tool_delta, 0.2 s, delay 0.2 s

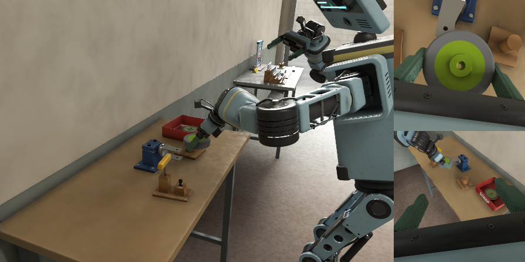R 359 177 1349, -79 41 -46, -59 -28 76, 110. L 11 469 1040, -52 82 24, 41 0 91, 99. Base. Camera 593, 1 38 93, 100 -3 0

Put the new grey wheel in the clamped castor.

R500500500500500500500 L460468531502500498491 B500500500
